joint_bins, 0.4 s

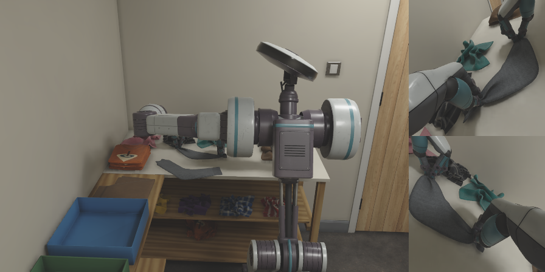R joints 98 3 -94 87 34 -79 85, 705 270 822, 1 0 -100, 99 11 1, 0, tips 20 47 153, 31 63 155, 6 62 153. L joints 95 61 -82 64 119 -53 -62, 797 530 821, -1 0 -100, -65 76 1, 0, tips 19 -49 154, 30 -61 154, 6 -62 154. Torso joints 449. Base. Camera -1296 239 1815, 91 6 -41, 6 -100 0

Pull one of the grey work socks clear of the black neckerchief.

132 131 130 147 133 115 134 0 128 128 128 128 128 128 128 128 128 130 147 128 158 121 131 144 0 128 128 128 128 128 128 128 128 128 127 128 128 128
